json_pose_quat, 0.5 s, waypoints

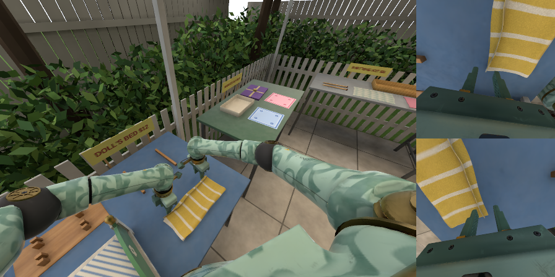R 506 -139 867, 0 0 -100, 92 39 0, 35. L 400 51 867, -8 16 -98, -92 -40 1, 34. Base. Head -22 43. Camera 109 -31 1499, 68 -27 -68, -37 -93 0
{"right": {"position": [0.506, -0.139, 0.867], "rotation": [0.002, 0.554, 0.832, 0.001], "gripper": 0.035}, "left": {"position": [0.400, 0.051, 0.867], "rotation": [0.043, -0.832, 0.548, 0.078], "gripper": 0.034}, "base": [0.000, 0.000, 0.000], "head": [-0.382, 0.748]}

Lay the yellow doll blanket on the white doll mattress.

{"right": {"position": [0.433, -0.122, 0.877], "rotation": [-0.004, 0.768, 0.641, 0.020], "gripper": 0.043}, "left": {"position": [0.389, 0.043, 0.871], "rotation": [-0.049, -0.662, 0.747, 0.034], "gripper": 0.042}, "head": [-0.384, 0.747]}
